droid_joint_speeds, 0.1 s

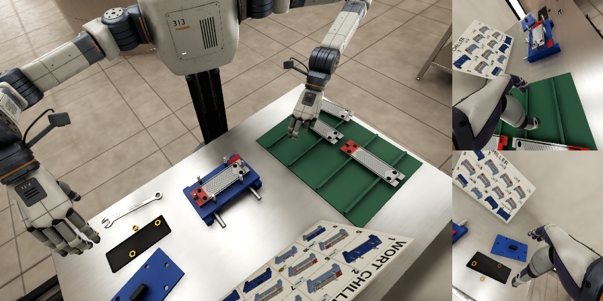R joints 86 61 -66 87 85 -73 3, 624 -349 293, 0 0 -100, 93 37 0, 96, tips 15 -12 123, 21 106 124, 4 106 125, -13 107 122, -28 104 102. L joints 85 84 -106 133 69 -39 10, 398 254 94, 0 0 -100, -72 70 0, 70, tips 15 -4 125, 24 -90 126, 7 -89 126, -10 -41 66, -21 -39 60. Torso joints 746. Base. Camera 875 -59 745, -57 6 -82, 25 96 -10

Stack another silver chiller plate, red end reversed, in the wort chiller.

[0.00, 0.00, 0.00, 0.00, 0.00, 0.00, 0.00, 0.00, 0.000, 0.000, 0.000, 0.000, 0.000, 0.000, 0.000, 0.000, 0.000, 0.000, 0.000, 0.000, 0.000, 0.000, 0.000, -0.11, 0.45, 0.03, -0.41, 1.61, -0.10, -2.48, 0.27, 0.000, 0.000, 0.000, 0.000, 0.000, 0.000, 0.000, 0.000, 0.000, 0.000, 0.000, 0.000, 0.000, 0.000, 0.000, 0.000, 0.000, 0.000, 0.00]
